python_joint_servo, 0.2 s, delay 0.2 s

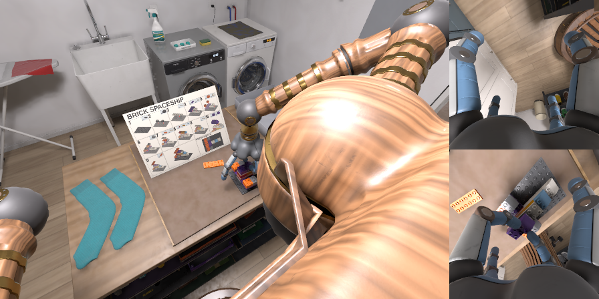R joints 95 107 -124 135 74 -59 -119, 352 -529 974, -3 -8 -100, -94 35 0, 25, tips 0 -22 163, 115 0 177, 0 22 163, -116 0 176. L joints -28 77 87 116 -79 -98 4, 554 476 1067, 0 0 -100, 0 -100 0, 195, tips 0 110 179, 110 0 179, 0 -110 179, -110 0 179. Torso joints 423. Base. Head -50 48. Camera 86 -63 1666, 43 -51 -75, -76 -65 0
right.servo_j([1.662, 1.861, -2.170, 2.354, 1.293, -1.021, -2.076])
right.gripper.move(0.025)
right.move_thumb(0.000, -0.022, 0.163)
right.move_index(0.115, 0.000, 0.177)
right.move_middle(0.000, 0.022, 0.163)
right.move_ring(-0.116, 0.000, 0.176)
left.servo_j([-0.492, 1.338, 1.523, 2.019, -1.378, -1.714, 0.064])
left.gripper.move(0.195)
left.move_thumb(0.000, 0.110, 0.179)
left.move_index(0.110, 0.000, 0.179)
left.move_middle(0.000, -0.110, 0.179)
left.move_ring(-0.110, 0.000, 0.179)
torso.move(0.423)
base.move(0.000, 0.000, 0.000)
head.move(-0.866, 0.844)

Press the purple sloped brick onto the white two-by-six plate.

right.servo_j([1.645, 1.852, -2.180, 2.355, 1.273, -1.036, -2.051])
right.gripper.move(0.010)
right.move_thumb(0.000, -0.008, 0.152)
right.move_index(0.116, 0.000, 0.177)
right.move_middle(0.000, 0.000, 0.147)
